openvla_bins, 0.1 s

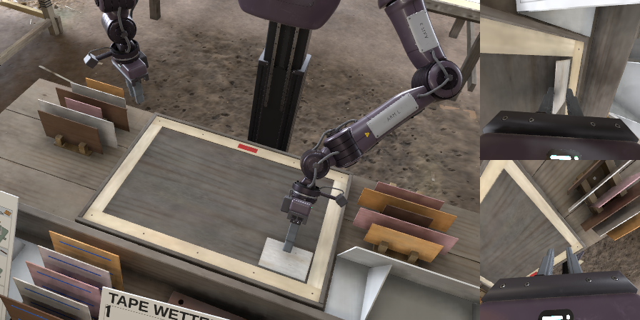R -274 -172 1213, 3 67 74, -59 -59 55, 24. L 118 207 1113, -28 95 13, -19 8 -98, 24. Base. Camera 979, 9 -68 -73

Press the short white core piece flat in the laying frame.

124 127 131 128 139 138 55 128 129 131 128 128 128 55 128 128 128
